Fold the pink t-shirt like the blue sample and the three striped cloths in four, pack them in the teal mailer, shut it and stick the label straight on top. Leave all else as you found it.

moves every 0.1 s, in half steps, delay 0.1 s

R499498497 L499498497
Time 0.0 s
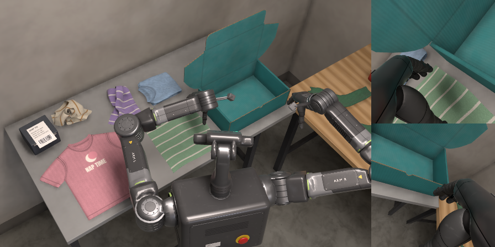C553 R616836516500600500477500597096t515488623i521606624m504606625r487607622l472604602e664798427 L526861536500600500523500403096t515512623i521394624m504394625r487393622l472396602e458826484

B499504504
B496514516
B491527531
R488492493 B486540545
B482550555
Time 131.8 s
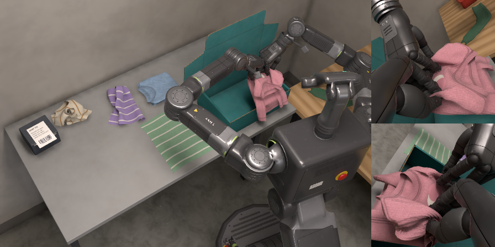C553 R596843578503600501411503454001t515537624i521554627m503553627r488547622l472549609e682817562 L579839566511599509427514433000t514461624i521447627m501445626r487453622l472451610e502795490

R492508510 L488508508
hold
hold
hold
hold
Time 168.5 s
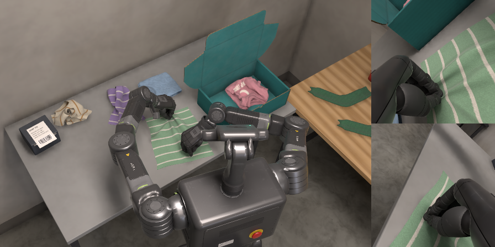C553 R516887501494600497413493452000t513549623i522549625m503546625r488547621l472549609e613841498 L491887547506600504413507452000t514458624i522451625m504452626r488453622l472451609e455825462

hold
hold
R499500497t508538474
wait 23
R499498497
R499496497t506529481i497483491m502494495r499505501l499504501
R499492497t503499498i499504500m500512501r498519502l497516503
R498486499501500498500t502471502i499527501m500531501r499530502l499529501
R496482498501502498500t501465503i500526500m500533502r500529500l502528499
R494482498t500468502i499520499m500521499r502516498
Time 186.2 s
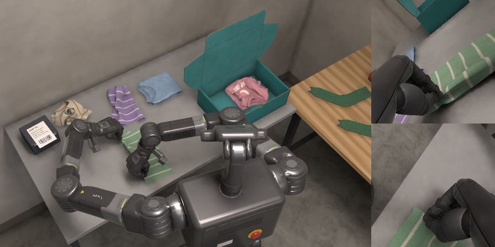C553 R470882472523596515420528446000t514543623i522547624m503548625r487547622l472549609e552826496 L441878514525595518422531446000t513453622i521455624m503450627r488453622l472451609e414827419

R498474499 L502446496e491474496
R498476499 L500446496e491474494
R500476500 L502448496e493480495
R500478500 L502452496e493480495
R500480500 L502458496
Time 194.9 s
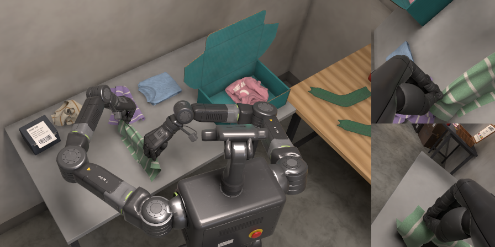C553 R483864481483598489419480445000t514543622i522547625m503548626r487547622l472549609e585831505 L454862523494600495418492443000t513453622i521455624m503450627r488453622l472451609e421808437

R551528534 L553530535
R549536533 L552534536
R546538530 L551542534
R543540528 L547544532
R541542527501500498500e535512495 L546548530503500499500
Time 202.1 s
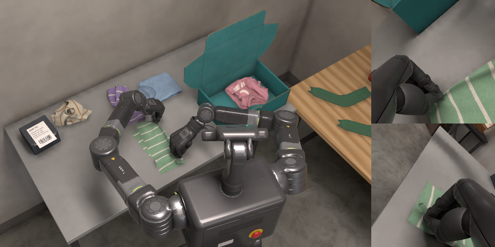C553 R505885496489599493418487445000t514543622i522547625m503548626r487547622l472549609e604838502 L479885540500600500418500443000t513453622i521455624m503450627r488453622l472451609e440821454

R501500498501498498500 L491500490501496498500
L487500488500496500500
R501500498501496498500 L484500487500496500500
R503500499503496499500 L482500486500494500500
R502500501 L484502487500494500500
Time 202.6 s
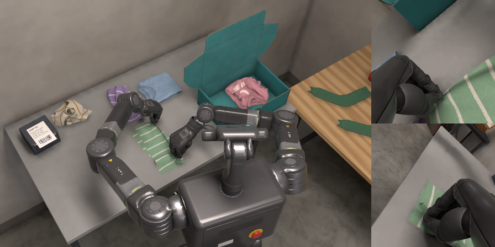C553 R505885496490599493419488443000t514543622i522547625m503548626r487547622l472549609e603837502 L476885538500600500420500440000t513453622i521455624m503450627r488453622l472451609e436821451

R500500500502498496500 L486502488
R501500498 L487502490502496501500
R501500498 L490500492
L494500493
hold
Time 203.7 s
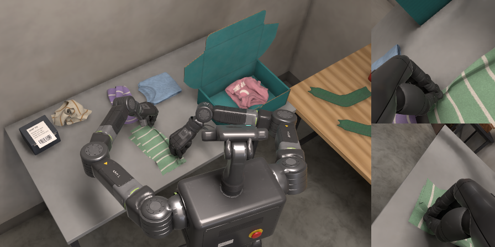C553 R505886497492600495419491442000t514543621i521554625m502558626r486563624l469563612e602837502 L472886535500600500422500437000t513453621i522448626m504442626r487442623l470440611e433821449

R501494498501500498500t501466503i500527500m502524499r502519498 L501496498t502535503i499475499m501480499r501483499l502483498
Rt500482501i499514499m501513499r502507497l502509498 L503494499t500518501i498481497m500490499r501492499
R501492498i499504499l502506498 L501490498t500504500i498487497m500497500
R501488498t500499500 L501486498l500499500
R501476498502502501500m499500500 L499476497i500503501m500501500
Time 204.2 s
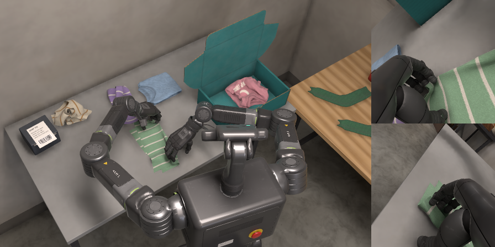C553 R505885497493600495419492442057t515510625i521582625m504583625r487583621l472583609e602836503 L472885535500600500422500437047t515483624i520418623m504424625r487424622l472423609e433821449

R501466498503504499500m500499500 L499466497501502498500i501507502
R501458498501508498500 L497458497
R498456499501510498500 L493458495501502498500
R498458499501512498500e504472510 L492466493501502498500
R499462502503514499500 L490474492501504498500e491484494
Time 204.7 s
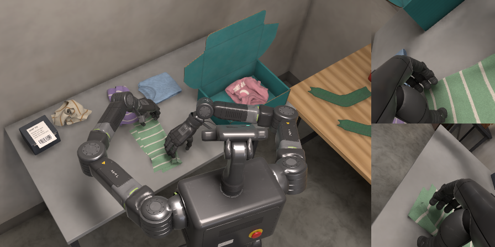C553 R505875497494600497415493447056t515511625i521582625m504582625r487583621l473585609e603831505 L471876535502600501421502438042t515482624i521425625m504425625r487424622l472423609e431818447

R498468504501518498500 L486480488
R500468506501522498500 L481480488
R500470506501524498500 L478482485500502500500
R500470506501526498500 L476482484
R499474508501528498500 L472486480500504500500
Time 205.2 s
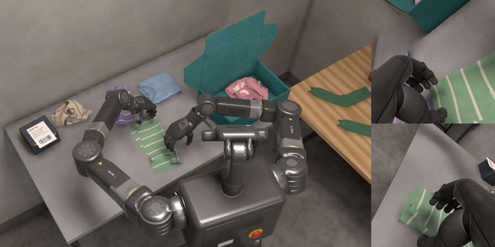C553 R504868498495600498407495463056t515511625i521582625m504582625r487583621l473585609e605826506 L466872532502600501420502440042t515482624i521425625m504425625r487424622l472423609e427815444

R498476510501530498500 L468488478
R499478513501532498500 L464488477500502500500
R498480514500534500500 L463490474
R498482516502538501500 L459492473500502500500
R498486516500540500500 L457492472
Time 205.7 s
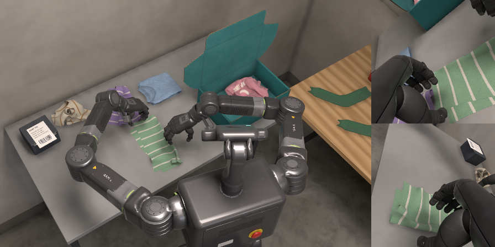C553 R504863502496600500401496491056t515511625i521582625m504582625r487583621l473585609e607823506 L457870527502600501419503442042t515482624i521425625m504425625r487424622l472423609e422815438

R498488514501540498500 L456492471
R500492515501538498500 L457494472500502500500e483494474
R499494513500532500500 L462496476
R500496511500526500500 L470496479
R501498507500520500500 L480498485
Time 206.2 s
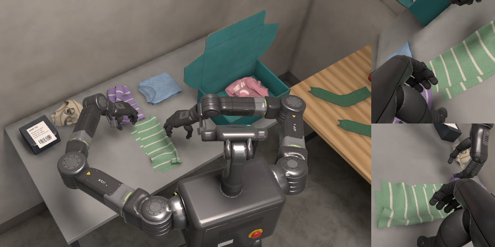C553 R503862506497600501402497520056t515511625i521582625m504582625r487583621l473585609e607822507 L447869521502600502418503443042t515482624i521425625m504425625r487424622l472423609e418814432

R500498504502512501500 L489498491
R501498503502506501500
L499498497
hold
hold
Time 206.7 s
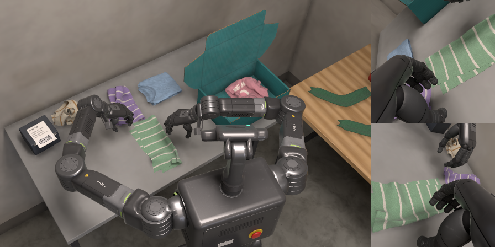C553 R503862507497600502403496526056t515511625i521582625m504582625r487583621l473585609e606822507 L445869520502600501418503443042t515482624i521425625m504425625r487424622l472422609e418814431

hold
R500498496t500503500i500497500m500497500r500497500l500496500 L504498500500498500500t500502500i500499500m500498500r500499500l500498500
R497500492t500508500i500492500m500492500r500491500l500491500 L506498502502494501500
R493504486503498499500t500503500i500496500m500496500r500494500l500494500 L507498505502488501500r500499500
R489506480503496499500t500512498i500494499m500497499r500494500l500495500 L509500510503482503500i500499500
R483510472504494500500t500501500i500498500m500498500r500498500l500497500 L512500513503476503500
R479512468504494500500t500504500i500496500m500495500r500496500l500497500e471500503 L515502515505472504500
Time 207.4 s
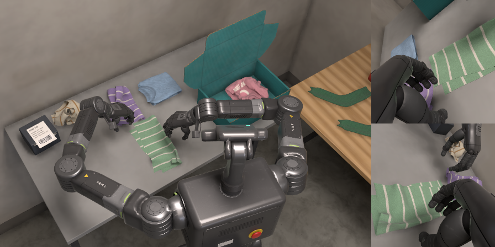C553 R500863504497600503403497524039t515521624i521574625m504576625r487575621l473576609e603823507 L447870522501600503425502434045t515483624i521423625m504423625r487423621l472421609e417814430

R473514461506494500500t500502501i500497501l500498500e464504503 L518502520505466504500
R471516460507494499500t501510498i500495499m500498499 L520506521507462505500
R470518457507494499500t502527492i499486497m500494498 L521506524506462507500e503476508
R471520460507494499500t500499500i500501500m500499500 L521506522504462506500e507474516
R475520462506494500500t499491502i500504501 L521506522504464506500e511476522
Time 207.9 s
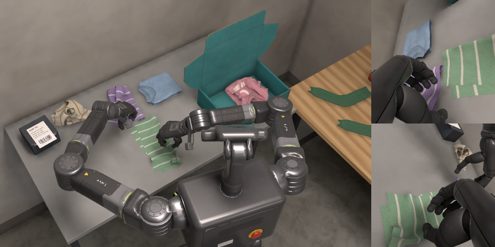C553 R492868494498600509402497518021t516533622i521567625m504569624r487572621l473574609e594825507 L451872528494600506451503413046t515483624i521423625m504423625r487423621l472421609e417809432

R478520465506494500500 L518510518505466504500e511486520
R479518468506494500500m500501501 L516508519505470504500
R481518468506494500500 L517510518503472503500
R483520474 L514512514500476504500
R486520477504496502500 L513512512500480504500
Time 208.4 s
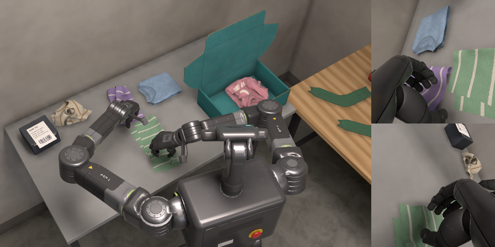C553 R487873487498599513401496514033t515523624i521570625m504571625r487572621l473574609e586828506 L454874532490599507471504404046t515483624i521423625m504423625r487423621l472421609e420808436

R488520482 L510512508500482504500
R492518484503498499500 L510512508501486503500
R496518490503498499500 L507512505501490503500
R499520493 L504514502
R500520496 L504514500
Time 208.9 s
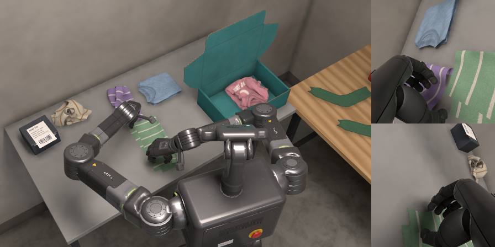C553 R485879484498599515401496512033t515523624i521570625m504571625r487572621l473574609e583832504 L455879534487599506481503402046t515483624i521423625m504423625r487423621l472421609e423810439

R501520498 L503516499
R503520499 L503516499
R503520499 L501518498
R503520499 L503518499e504506506
R503520499 L503520499e504506506
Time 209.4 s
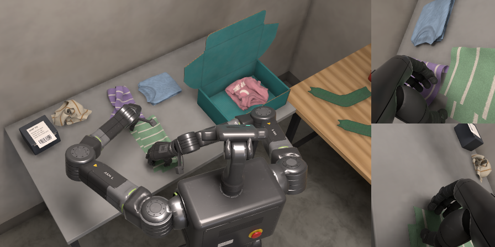C553 R485884484498599515401496512033t515523624i521570625m504571625r487572621l473574609e583835503 L455884534487599506481503402046t515483624i521423625m504423625r487423621l472421609e423812440

R503518499 L503518499
R502514501 L501516498
R503510499 L503512499
R503508499 L503510499
R503506499 L503506499
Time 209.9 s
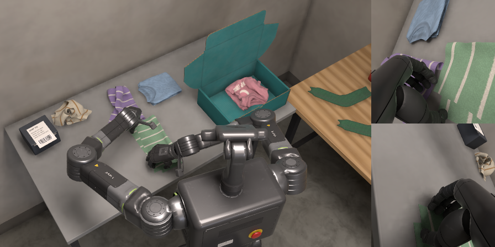C553 R485887484498599515401496512033t515523624i521570625m504571625r487572621l473574609e584837502 L455887534487599506481503402046t515484624i521423625m504423625r487423621l472421609e424814441

L503504499
hold
Rt501499501
hold
Lt501499500
hold
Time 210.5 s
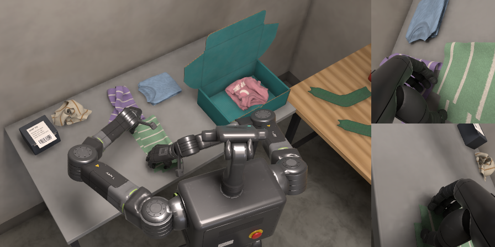C553 R485887484498599515401496512033t514523624i521570625m504571625r487572621l473574609e584837502 L455887534487599506481503402046t514484624i521423625m504423625r487423621l472421609e424814441

R503504499t501499500 L501502498
R504498500 L501498498
R505494498 L503492499
R507488499t501498500 L503488497t501499500
R508488497
R509498495t499500500 L504498495
R507508494t500501500 L504506495t500501500
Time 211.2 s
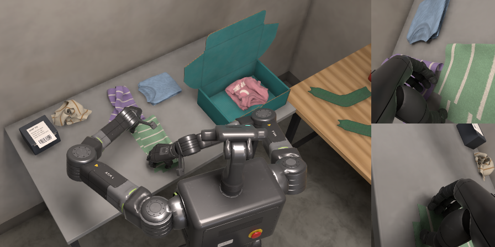C553 R486886484498599515401496512034t515522624i521570625m504571625r487572621l473574609e585837503 L456886534487599506481504402045t515483624i521423625m504423625r487423621l472421609e424813440

R504512495 L503510497
R503508499 L503506499
R503506499 L503504499
hold
hold
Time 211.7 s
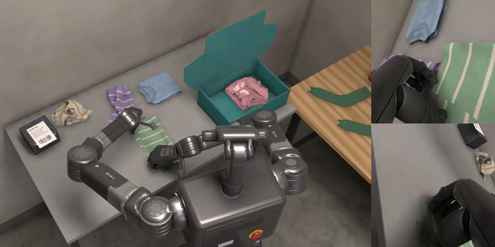C553 R486887483498599515401496512033t514523624i521570625m504571625r487572621l473574609e585838502 L456887533487599506481503402046t514484624i521423625m504423625r487423621l472421609e424814441

Lt501500500
Rt501502500i500498500m500497500r500497500l500497500 Lt501497500i500503500m500503500r500503500l500503500
Rt501504500i500496500m500495500r500495500l500495500 Lt501495500i500505500m500505500r500505500l500505500
Ri500496500m500495500l500495500 Li500505500r500505500l500505500
Rt501504500i500496500m500495500r500495500l500495500 Li500505500m500505500r500505500l500505500
Rt501505500i500496500m500495500r500495500l500495500 Lt501495500i500505500m500505500r500505500l500505500
Ri500496500m500495500r500495500l500495500 Li500505500m500505500r500505500l500505500
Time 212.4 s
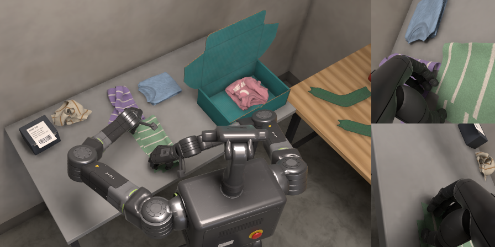C553 R486887483498599515401496512026t514524624i521565625m504565626r487566621l472567609e585838502 L456887533487599506481503402038t514482624i521430625m504429625r487429621l472427609e424814441

Rt501505500i500496500m500495500r500495500l500495500 Lt501495500i500505500m500505500r500505500l500505500
Rt501505500i500496500m500495500r500495500l500495500 Lt501494500i500505500m500505500r500505500l501505500
Rt501506500i500496500m500495500r500495500l500495500 Lt501494500i500505500m500505500r500505500l501505500
Rt501506500i500495500 Lt501493500i500505500m500505500r500505500l500505500
Rt502506500 Lt501493500i500505500m500505500r500505500l500505500
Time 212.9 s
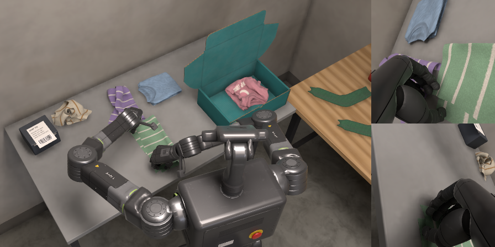C553 R486887483498599515401496512012t513530625i521558625m504556626r487557622l472559609e585838502 L456887533487599506481503402026t514479625i521438625m504438625r487438622l473436609e424814441

Rt502506500 Lt501492500i500505500m500505500r500505500l500505500
Rr500499500 Lt501492500i500504500m500505500
Rt503517494i500492497m500495498r500494500l500494500 Lt501492500m500503500
Rt505529487i499485494m500490496r500493500l500493500 Lt501491499
Rt504525489 Lt501491499
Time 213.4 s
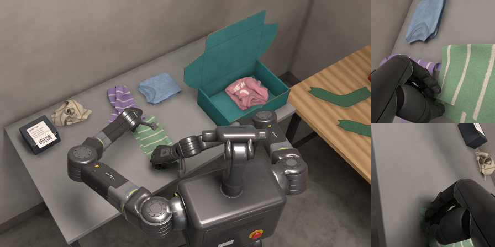C553 R486887483498599515401496512000t515539623i521553624m504553625r487552622l472554609e585838502 L456887533487599506481503402012t514471625i521444626m504444625r487443622l472441609e424814441

Rt503518492i499490496m501494497 Lt502489497i500504498m500502499r500503500l500503500
Rt503515494i500491497m501496498r500499500l500499500 Lt503477491i499512495m500506497r500507500l500507500
Rt502512496i500493498r500499500l500499500 Lt505468485i499518493m501510496
Rt502508497i500494498m500497499 Lt504474488i499514494m501507497
Rt501506498i500496499 Lt503477490i498512495
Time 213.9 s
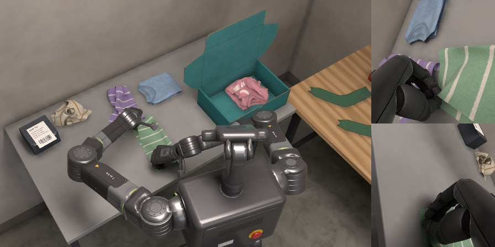C553 R486887483497599515401496512000t515539623i521553625m504552625r487549622l472551609e585838502 L456888534487599506481504402000t516460623i524448624m504446624r487450622l472448609e424814441

Rt501504499i500497499m500498499r500499500 Lt502483493i496511496m500504499r500502500l500502500
Rt501503500i500498500m500499500 Lt502488496i498509497m500503500
Rt501502500i500499500 Lt502492498i499507498m500502500r500502500l500502500
Lt502493498
Rt501501500l500499500 Lt501496499i500506499m500501500r500501500l500501500
R503502499t500499500i500502500m500502500r500503501l499502501 L499500497t501498499i500502499m500498500r500498501l499498501
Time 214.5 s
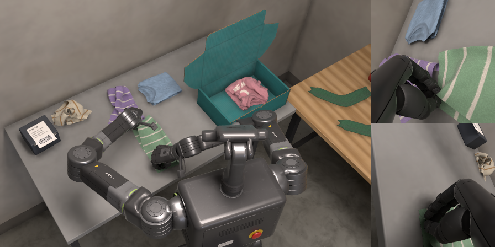C553 R486887483497599515401496512000t515538624i521553625m504552625r487548622l472550609e585838502 L456887533487599506481504402000t514460623i521447625m505449625r487452622l472451609e424814440

R503498499t500490501i500511501m500511501r500509501l498510502 L499496497t501508500i500492500m499488501r500491500l498489501
R503494499t500482501i500519501m500516500r498527502l499522501e498490504 L501492498t501518501i500481500m500483500r499473502l499477501
R503488499t500481501m500519500r500521500l501523499 L503488499t500520501i500480500m500480500r499475500l501476499
R503486499t501485500i500514500m500514500r501512499l502513499 L503484499t500514501i500485500m500486500r501484499l502485499
R503484499t500494500i500507500m500508500r501507498l501509499 L502484496r501494498l502493499
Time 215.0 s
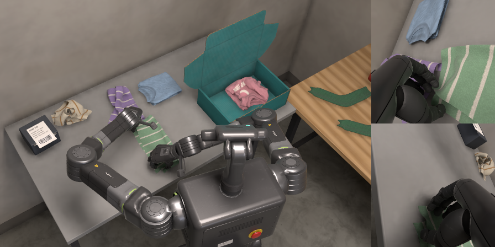C553 R486886483498599515401496512042t515518625i521574626m504574626r487572622l472575610e585836503 L456886533487599506481504402039t515480624i521426625m504426625r487426622l472424610e424813440

R502478501497502501500 L502478496i500498500
R502468501496504500500 L500470494r500499500
R502460505494506500500 L499460493
R503456508494508500500 L497452490e489472489
R504458510496510500500 L495452487e488470487
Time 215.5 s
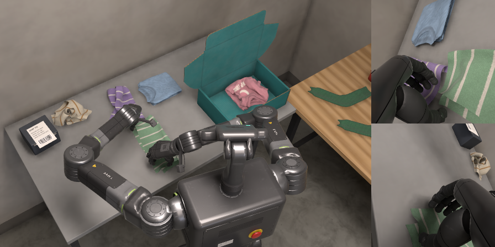C553 R486878484498599511401496516044t515517625i521576626m504576625r487577621l472579609e585833504 L455877532487599506481504402042t515481625i521425625m504425625r487424622l473423610e422809438

R505462513496514500500 L490454483501498498500
R504466517493518501500 L486458477499498497500
R504468521493520501500 L483460474499498497500
R505470524495524502500 L477460471499498497500
R506472526495528502500 L473462470500498496500
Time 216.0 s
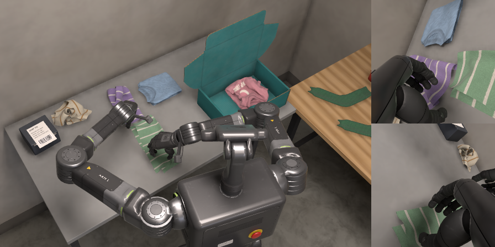C553 R487870489499600506406497533044t515517625i521576626m504576625r487577621l472579609e585830505 L450868526489599506483504402042t515481625i521425625m504425625r487424622l473423610e417804432

R506476528497532503500 L469464464498496495500
R504478532497534501500e495488502 L465468460499496493500
R505480536497536501500 L459472457499496493500
R506480539497540503500 L454476453499494493500
R508486540497542503500 L454480453499494493500
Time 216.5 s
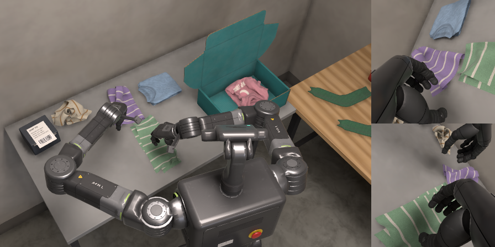C553 R488866497498600504418497557044t515517625i521576626m504576625r487577621l472579609e584828506 L442862517494600505486504401042t515481625i521425625m504425625r487424622l473423610e411802419

R509490541499542502500 L452482452499494491500
R506492537499540502500 L457488457499496491500
R506494533499534502500 L462492461499496493500e488494454
R505496524500526500500 L473494472e493494469
R506498517500516500500 L484496481499498497500
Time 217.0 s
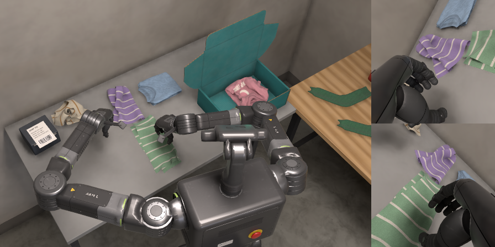C553 R489864506498600503441496580044t515517625i521576626m504576625r487577621l472579609e582829505 L431859507500600504490504401042t515481625i521425625m504425625r487424622l473423610e408801407

R503498508500510500500 L494498489
L498498495
hold
hold
hold
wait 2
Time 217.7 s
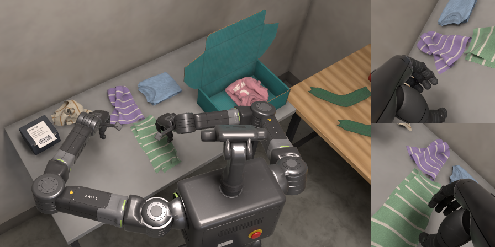C553 R489864507498600503443497582044t515517625i521576626m504576625r487577621l472579609e581829505 L430859506500600503491504400042t515481625i521425625m504425625r487424622l473423610e407801406

L504498500
R504498500
hold
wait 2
R497502501
R492506503500502500500
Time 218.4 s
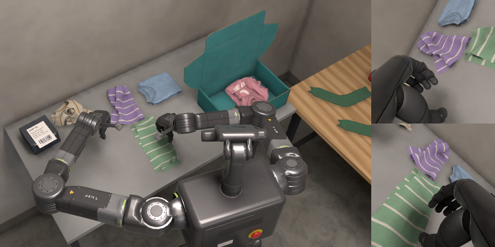C553 R489865507498600503443497582044t515517625i521576626m504576625r487577621l472579609e581829505 L430859507500600503491504400042t515481625i521425625m504425625r487424622l473423610e407801406

R484516508500504500500
R477526514500506500500 L503496499
R468536519500506500500e469508492
R460542523500508500500
R462544524502508501500
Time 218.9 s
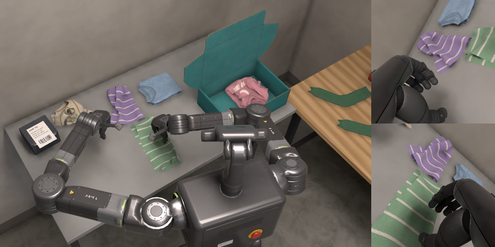C553 R481873512499600503447497585044t515517625i521576626m504576625r487577621l472579609e575831503 L430859507500600503491503400042t515481625i521425625m504425625r487424622l473423610e407802406

R467544517502508501500
R478540511
R487536505
R495534502
R498530499
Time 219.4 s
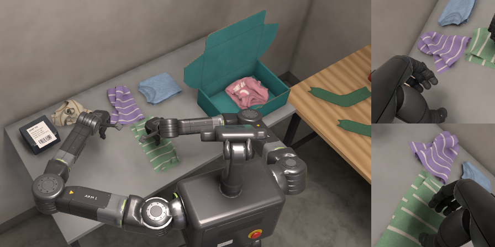C553 R477883514499600503450497586044t515517625i521576626m504576625r487577621l472579609e569836500 L430859507500600503491504400042t515481625i521425625m504425625r487424622l473423610e407802406

R500526500
R500520500
R500516500 L503498499
R501512498
R503506499
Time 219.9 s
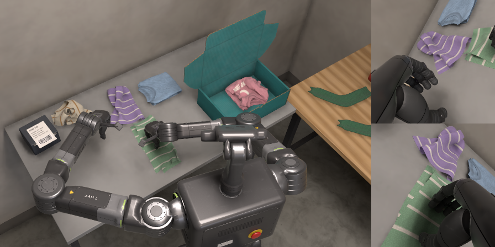C553 R476887514499600503450496586045t514516625i521576626m504576625r487577621l472579609e569838499 L430859507500600504491504400042t515481625i521425625m504425625r487424622l473423610e407802406

Rt501501500
R504506500
hold
Rt501501500
hold
Rt502501500
Rt501506500i500493500m500495500r501495500l500496500
hold
Ri500493500m500495500r500495500l500496500
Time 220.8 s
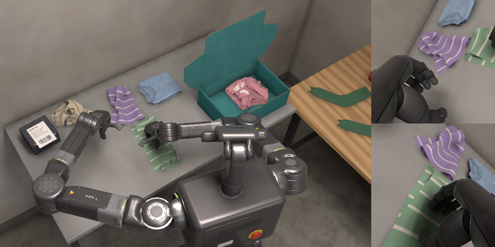C553 R476887514499600503450497586040t515518625i521573626m504573625r488574621l472577609e569838499 L430859507500600504491504400042t515481625i521425625m504425625r487424622l473423610e407802406

Rt500505500i500493500m500495500r500495500l500495500
Rt500505500i500493500m500495500r500495500
Rt500505500i500493500m500495500r500495500l500495500
Rt501506500i500493500m500495500r500495500l500495500
Rt501506500i500493500m500495500r500495500l501494500
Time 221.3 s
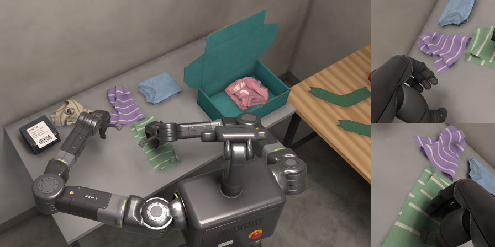C553 R476887514499600503450497586024t514523625i521561626m504565626r488565621l472569609e569838499 L430859506500600504491504400042t515481625i521425625m504425625r487424622l473423610e407802406

Rt501506500i500492500m500495500r500495500l501494500
Rt501507500i500492499m500495500r500495500l500494500
Rt500507500i500492499m500495500r500495500l500494500
Rt500507499i500493498m500494499r500495500l500494500
Rt500507500m500494500r500495500l500494500
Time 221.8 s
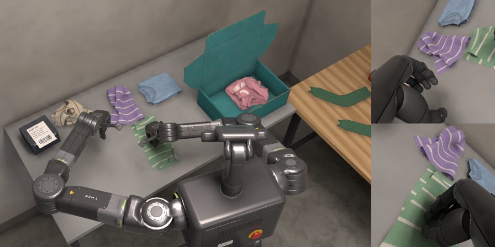C553 R476887514499600503450497586006t515532625i521549625m504556625r488557622l473559610e569838499 L430859506500600504491504400042t515481625i521425625m504425625r487424622l473423610e407802406

Rt500506500m500495500r500495500l500494500
Rt501505500m500495500r500495500l500494500
Rt501507500m500495500r500495500l500494500
Rt501507500m500495500r500495500
Rt501508500r500496500
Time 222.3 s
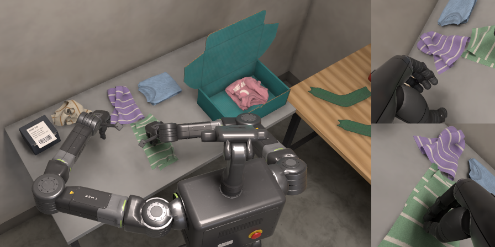C553 R476887514499600503450497586000t514538625i521548625m504549626r488550622l472551610e569838499 L430859506500600504491504400042t515481625i521425625m504425625r487424622l473423610e407802406

Rt501509499
Rt502521492i499491497m500495497
Rt505539481i497480491m501490494
Rt508549469i496473485m502486491
Rt508546471
